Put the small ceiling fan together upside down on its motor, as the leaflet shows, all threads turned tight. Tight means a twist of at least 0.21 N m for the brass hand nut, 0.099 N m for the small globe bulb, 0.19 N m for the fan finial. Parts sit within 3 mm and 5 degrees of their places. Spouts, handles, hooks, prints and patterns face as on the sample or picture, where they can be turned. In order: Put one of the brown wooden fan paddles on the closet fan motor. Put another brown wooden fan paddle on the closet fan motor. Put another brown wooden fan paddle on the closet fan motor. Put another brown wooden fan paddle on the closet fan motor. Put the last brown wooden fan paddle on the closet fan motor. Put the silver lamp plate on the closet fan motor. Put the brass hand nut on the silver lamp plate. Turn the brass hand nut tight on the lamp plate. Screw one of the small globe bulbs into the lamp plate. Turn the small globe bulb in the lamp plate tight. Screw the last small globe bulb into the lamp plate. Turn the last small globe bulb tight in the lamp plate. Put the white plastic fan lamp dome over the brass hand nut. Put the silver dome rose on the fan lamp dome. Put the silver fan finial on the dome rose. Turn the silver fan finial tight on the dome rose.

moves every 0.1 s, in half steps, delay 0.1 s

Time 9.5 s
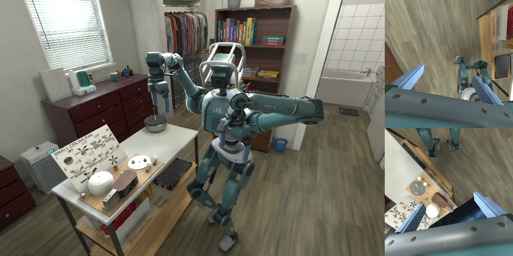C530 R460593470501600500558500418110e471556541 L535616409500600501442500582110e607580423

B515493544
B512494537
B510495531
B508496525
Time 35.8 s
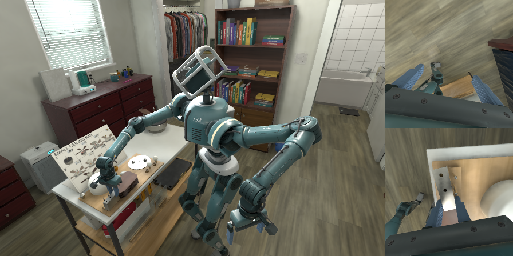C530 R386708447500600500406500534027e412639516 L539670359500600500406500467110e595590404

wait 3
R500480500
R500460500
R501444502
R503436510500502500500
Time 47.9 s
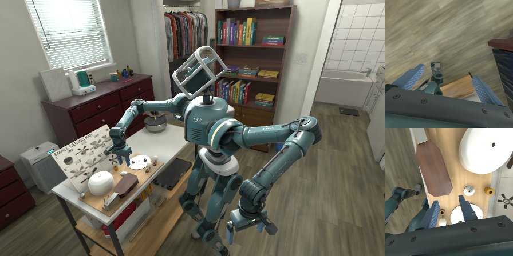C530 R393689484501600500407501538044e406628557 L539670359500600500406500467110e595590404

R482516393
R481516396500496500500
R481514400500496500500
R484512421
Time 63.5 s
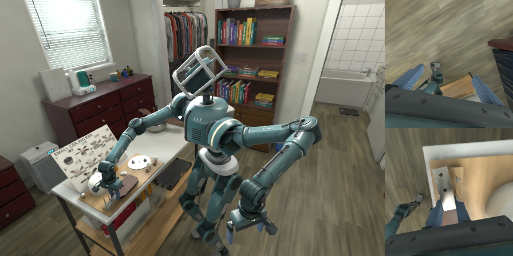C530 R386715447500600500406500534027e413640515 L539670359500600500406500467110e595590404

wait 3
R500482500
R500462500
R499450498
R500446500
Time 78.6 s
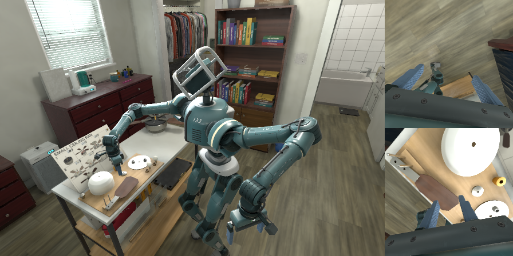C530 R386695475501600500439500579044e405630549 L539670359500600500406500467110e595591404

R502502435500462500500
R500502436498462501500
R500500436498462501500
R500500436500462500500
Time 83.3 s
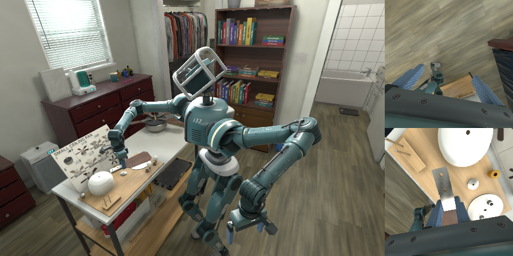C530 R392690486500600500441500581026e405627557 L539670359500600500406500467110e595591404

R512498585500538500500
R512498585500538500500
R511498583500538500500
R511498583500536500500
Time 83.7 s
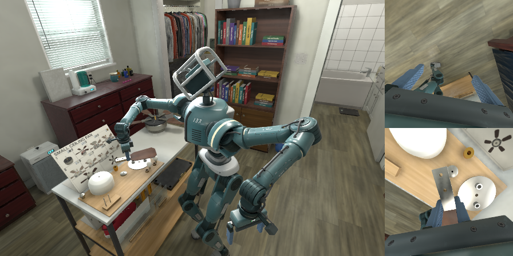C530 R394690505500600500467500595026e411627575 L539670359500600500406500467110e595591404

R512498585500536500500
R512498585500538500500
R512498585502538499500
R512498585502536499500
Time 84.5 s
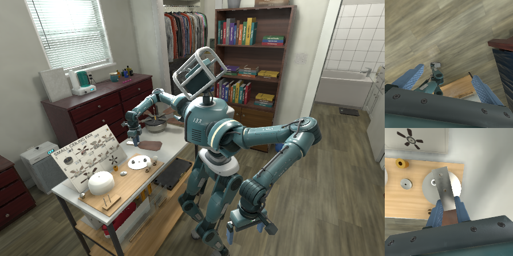C530 R399690542500600500524500597026e434625606 L539670359500600500406500467110e595591404

R512498585500536500500
R512498585500536500500
R512498585502538499500
R510498586502538499500e567498528
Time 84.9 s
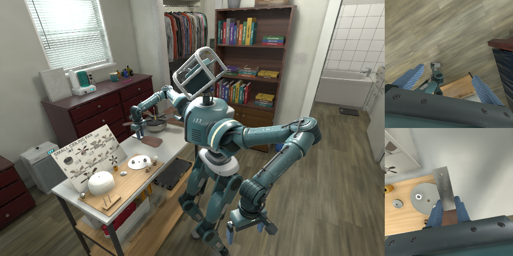C530 R402689561500600500551500586026e450623615 L539670359500600500406500467110e595591404

R512498585500538500500e564502523
R512498585500538500500e564500518
R512498585501536502500
R514498584500536500500
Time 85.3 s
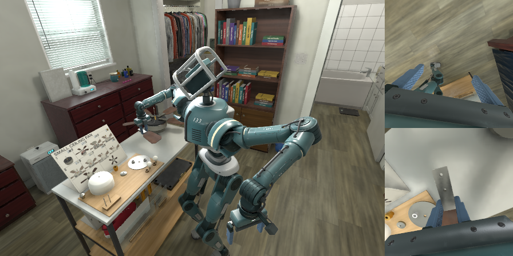C530 R404689580500600500574500568026e464623620 L539670359500600500406500467110e595591404

R512498585502538499500
R512498585502538499500
R512498585501536502500e544500503
R514496584501536502500e541506503
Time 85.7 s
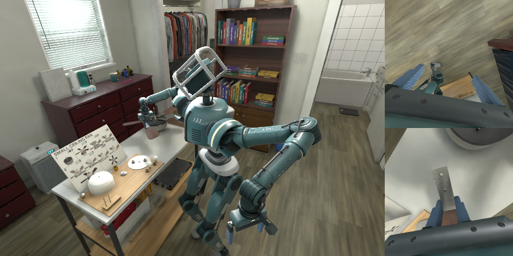C530 R406689599500600500590500544026e476621622 L539670359500600500406500467110e595591404

R514496584500538500500e527504500
R511498583500538500500e522500500
R513504583502536499500e518502500
R512508576502534499500
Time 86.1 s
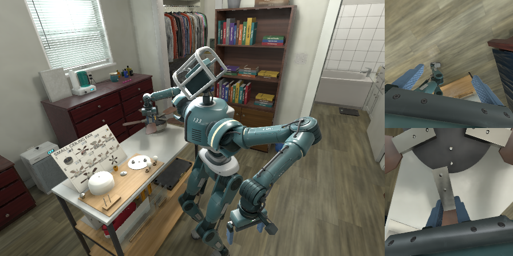C530 R409689618500600499599500516026e483622622 L539670359500600500406500467110e595591404

R507522552502522499500
R503536525503510501500
R499524507501504502500
R501506502
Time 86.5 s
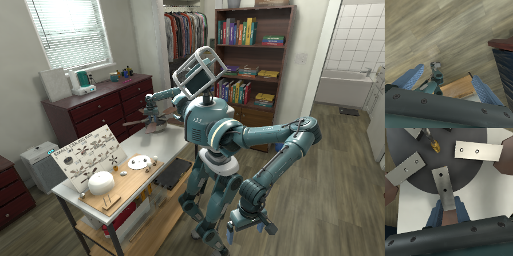C530 R410695627500600500600500502026e484623622 L539670359500600500406500467110e595591404

hold
hold
hold
R502502499
R502506499500498500500
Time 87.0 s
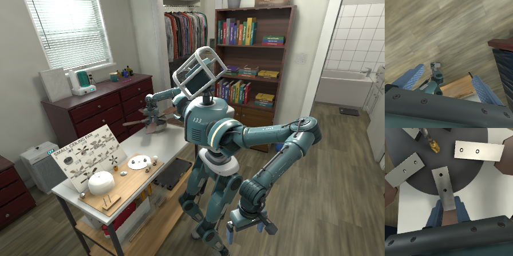C530 R410695627500600500600500501026e484623622 L539670359500600500406500467110e595591404

R502508499
R500508500
R500508500
R500510500
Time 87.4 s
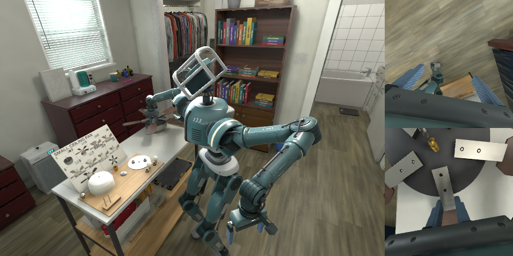C530 R411697627500600500600500502026e484623622 L539670359500600500406500467110e595591404

R500510500
R500510500
R500510500
R500508500
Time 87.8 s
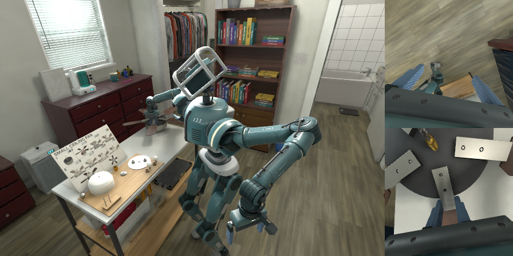C530 R411700627500600500600500502026e483623622 L539670359500600500406500467110e595591404

hold
hold
R500500500
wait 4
R500500500500500500518
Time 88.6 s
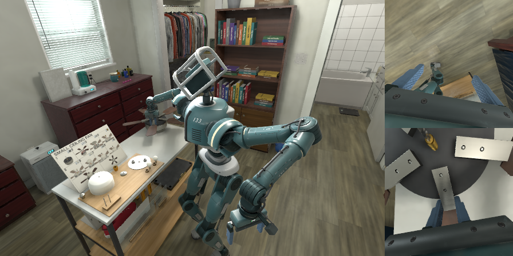C530 R411700627500600500600500502026e483623622 L539670359500600500406500467110e595591404

hold
hold
hold
hold
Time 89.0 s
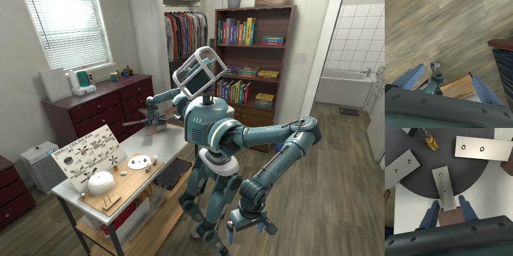C530 R411700627500600500600500502044e483623622 L539670359500600500406500467110e595591404

hold
R500482500500500500494
R499462494
R493460466504498500500
R485470436509496500500
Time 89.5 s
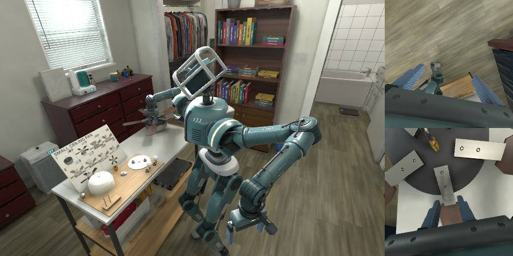C530 R411695626499600501600501502038e484622622 L539670359500600500406500467110e595591404

R479482415512496501500e480498501
R478494402512496503500
R476500398512496503500
R476502398512496501500
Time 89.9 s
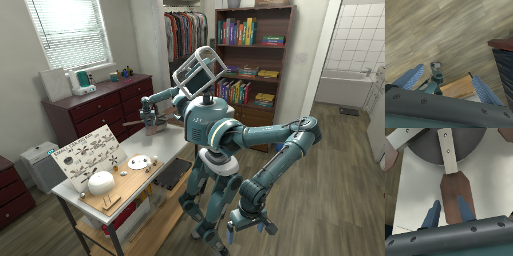C530 R406691606498600510600502506038e479621622 L539670359500600500406500467110e595590404

R475500397512494501500
R475500397512494503500
R478500398512496503500
R478502398512496501500
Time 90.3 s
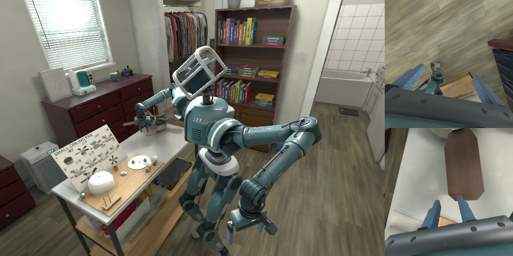C530 R401692584496598520599502510038e463621620 L539670359500600500406500467110e595590404

R476514398512496501500
R478528402512496501500
R479534401512496501500
R480534403512496501500
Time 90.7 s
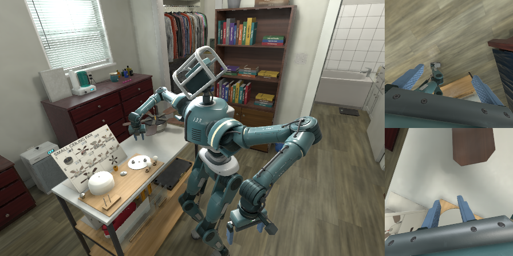C530 R397696562495596529599502513038e440624610 L539670359500600500406500467110e595590404

R478532402512496501500e410524414
R478532402512496501500e416518403
R478532402512494501500e428520399
R480532408510494502500
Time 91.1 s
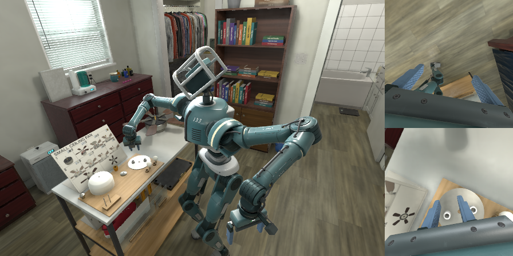C530 R392703540493592538599501516038e420630591 L539670359500600500406500467110e595590404

R485526427507496501500
R490518447504498500500
R495508471
hold
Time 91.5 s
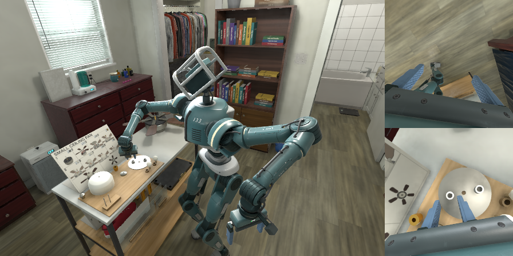C530 R389708526492590542598500519038e411635573 L539670359500600500406500467110e595590404

hold
hold
R501522511
R502546523
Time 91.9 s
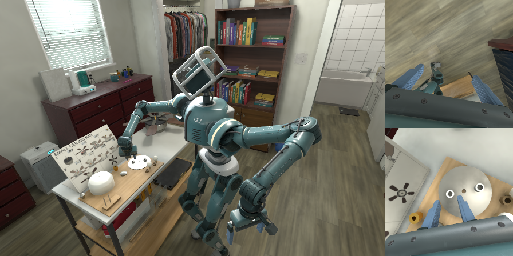C530 R389708526492590542598500519038e410635572 L539670359500600500406500467110e595590404

R500554529502500499500
R497550526
R498530514
hold
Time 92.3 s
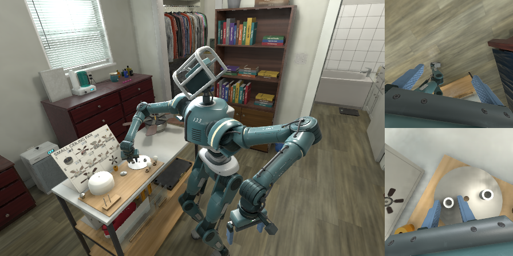C530 R389719531492590543598499519038e412639573 L539670359500600500406500467110e595590404

hold
hold
R500500500500500500462
hold
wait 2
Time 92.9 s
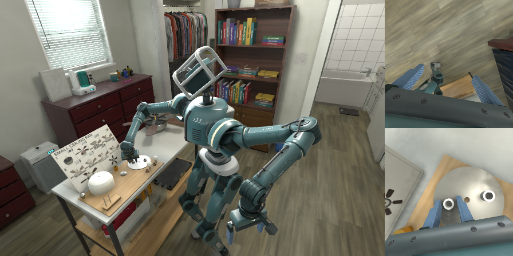C530 R389720531492590543598500519029e412639574 L539670359500600500406500467110e595590404

hold
hold
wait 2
R500478500
R500452500
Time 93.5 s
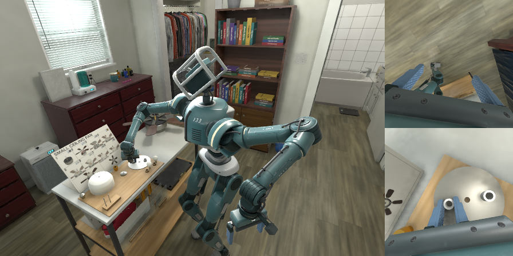C530 R389720531492590543598500519021e412639574 L539670359500600500406500467110e595590404

R501424506500498500500
R502408519500496500500
R505412544499492498500
R510430573499488498500
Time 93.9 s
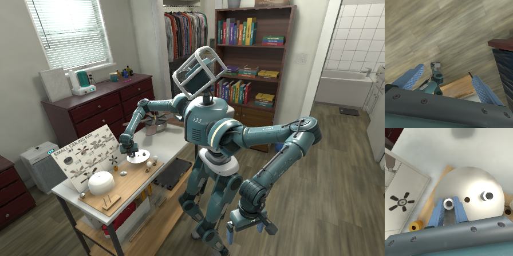C530 R389705533491590542598500521021e413633579 L539670359500600500406500467110e595590404

R512444590499484498500
R512452594499482498500
R513454596499482498500
R513458598499482498500
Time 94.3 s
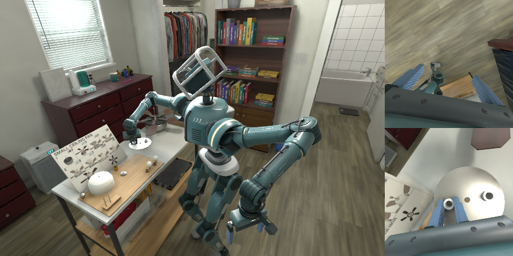C530 R391691551487591540595500532021e426627598 L539670359500600500406500467110e595590404

R513460600499482498500
R513460600500482500500
R513462600502482499500e603496553
R513462600502480499500e602502542
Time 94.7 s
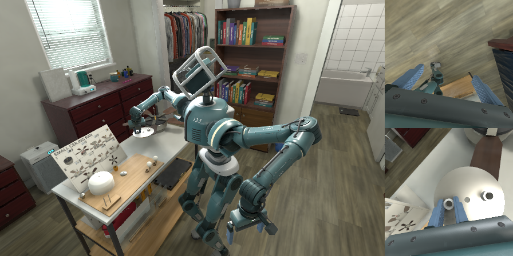C530 R394682573481591536589500545021e447623614 L539670359500600500406500467110e595590404

R513462598499480498500e601504531
R514462600500482500500e599504521
R514462600502482499500e588506513
R514462600502480499500e581504508
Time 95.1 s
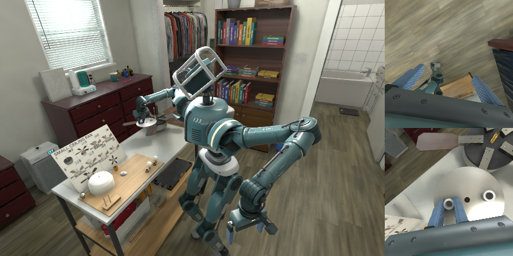C530 R397674595476592532582501558021e470624622 L539670359500600500406500467110e595591404

R513462600502480499500e570504502
R514462600503482501500e559504498
R514470600503480501500e549504496
R513482602503480501500e542504495
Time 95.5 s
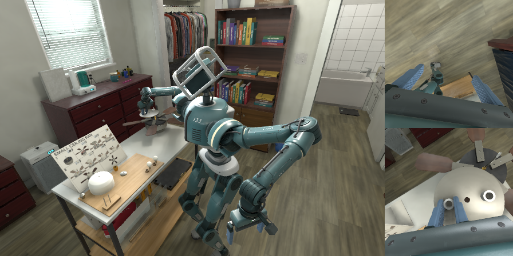C530 R399666617471591529572501569021e487625622 L539670359500600500406500467110e595590404

R513490602503480501500e538508495
R513498598504482500500
R511506574504486500500
R508508549503490501500
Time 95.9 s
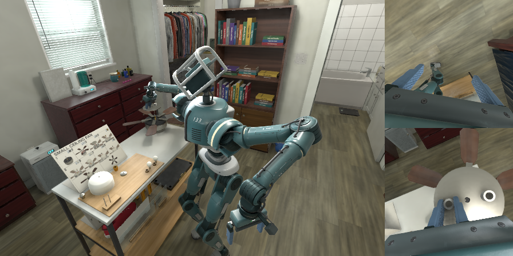C530 R402663640466590526561500579021e495626621 L539670359500600500406500467110e595590404

R504506522
hold
hold
hold
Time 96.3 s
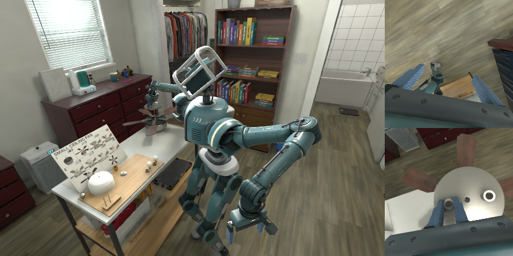C530 R403665646464590525558500582021e496627621 L539670359500600500406500467110e595590404

R500498500
hold
R500504500
R503514501502498499500
R504528503
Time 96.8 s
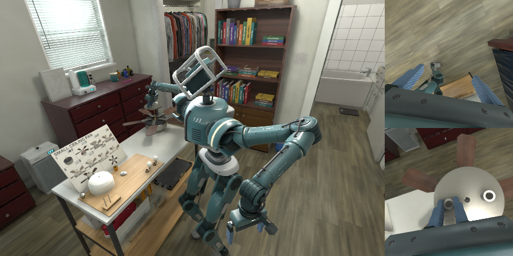C530 R403665646464590525558500582021e496627621 L539670359500600500406500467110e595590404

R501540502e504518498
R500552500
R500564500
R502568499
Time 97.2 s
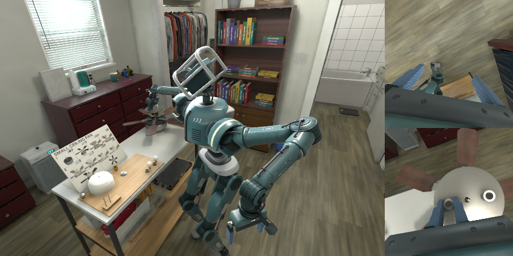C530 R403674647464590525557499582021e497630621 L539670359500600500406500467110e595590404

R502560499
R502542499
R500518500e504510498
hold
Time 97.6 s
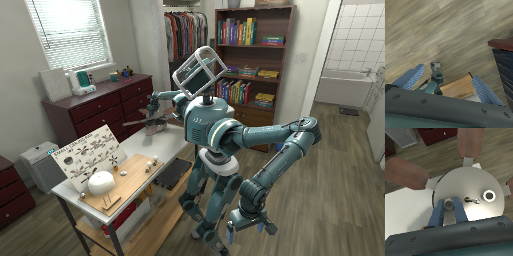C530 R403687646464590525557500582021e497632621 L539670359500600500406500467110e595590404

R500498500500500500500
hold
R500500500
R503502501
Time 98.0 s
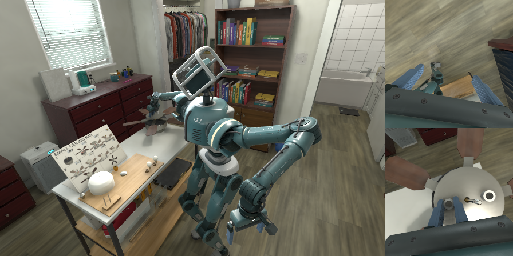C530 R403687647464590525557500582021e497633620 L539670359500600500406500467110e595590404

R503506501
R500510500
R500510500
R500510500
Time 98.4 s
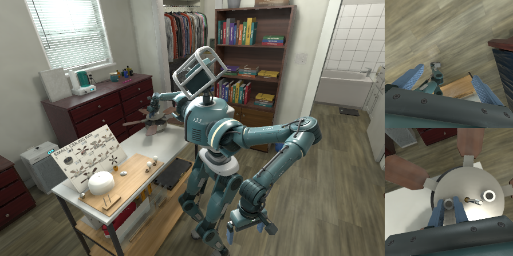C530 R403689647464590525557500582021e497633620 L539670359500600500406500467110e595590404

R500510500
R500510500
R500508500
R500510500
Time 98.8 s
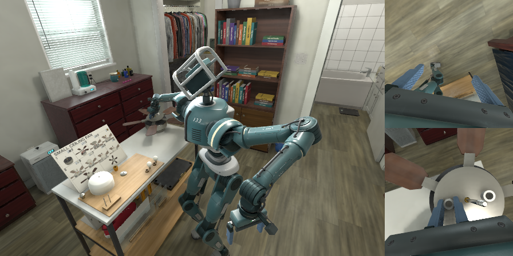C530 R403692647464590525557500582021e497633620 L539670359500600500406500467110e595590404

R502510499
R502510499
R500508500
R500506500
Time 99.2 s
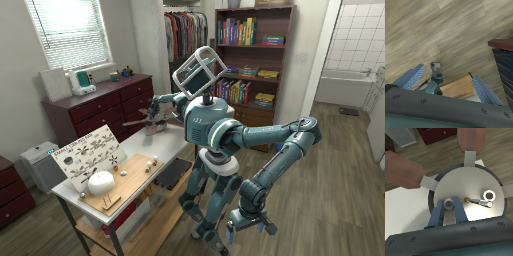C530 R403694647464590525557500582022e497634620 L539670359500600500406500467110e595590404

hold
hold
R500500500500500500500
hold
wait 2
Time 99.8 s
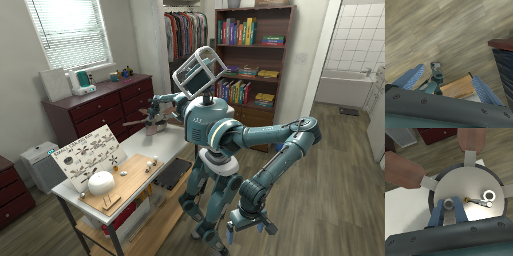C530 R403694647463590525557501582021e497634620 L539670359500600500406500467110e595591404

R500500500500500500512
hold
hold
hold
hold
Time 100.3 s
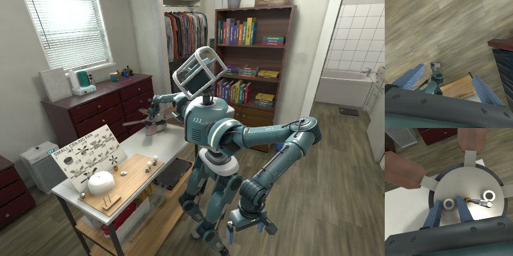C530 R403694647463590525557501582033e497634620 L539670359500600500406500467110e595590404

hold
R500480500502500499500
R500454500
R500424500e501482502
R499404498e501480502
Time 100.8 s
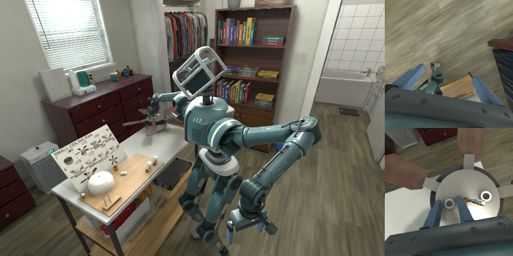C530 R403689647464590525557500582033e497632620 L539670359500600500406500467110e595590404

R497396488499498498500e493474503
R492406473500494496500e487476504
R480448441501488493500
R471498412503480488500
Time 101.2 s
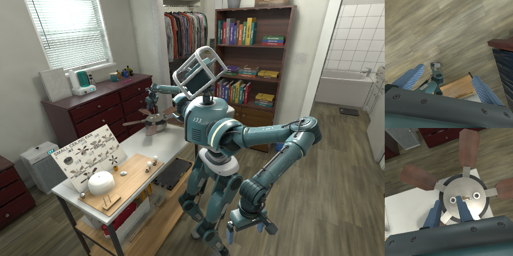C530 R403667644464590525555499583033e496627621 L539670359500600500406500467110e595590404

R465524399502478486500
R464532397502478486500
R468534396500476487500e441498502
R469534397500476487500e436502500
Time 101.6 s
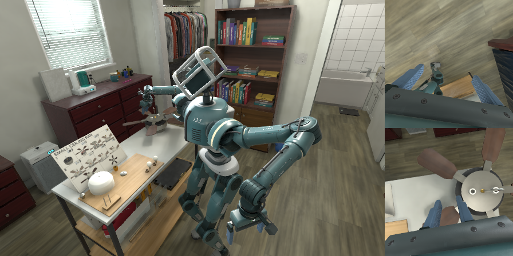C530 R396670623470593521541492591033e486623622 L539670359500600500406500467110e595590404

R467532398501478488500e428498497
R467534398500478487500e424494494
R468534396498476487500e416498487
R466534397498476487500
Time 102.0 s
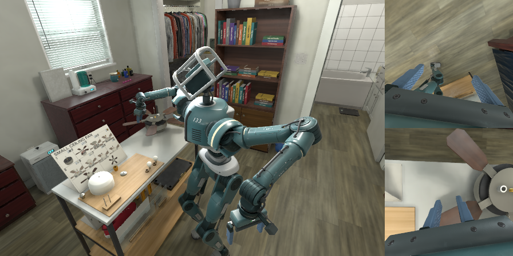C530 R389677600476596517523488597033e471623622 L539670359500600500406500467110e595591404

R466532397499476489500
R469534397497476490500
R469532397497476490500
R467532398497476488500
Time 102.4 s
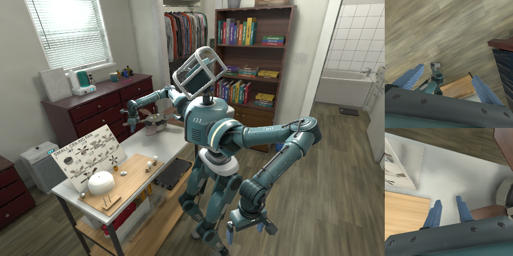C530 R382685577482598513504488599033e451623616 L539670359500600500406500467110e595591404

R469532397497476488500
R468534396497476490500
R469532397497476490500
R469532397496476491500e428506428
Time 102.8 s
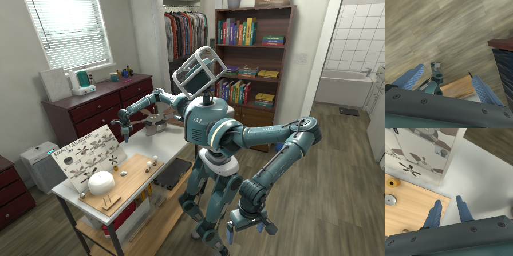C530 R375692554489599508485490598033e432625604 L539670359500600500406500467110e595591404

R469532397496476491500
R468530400495476494500
R470532399494476492500
R469530404494476492500
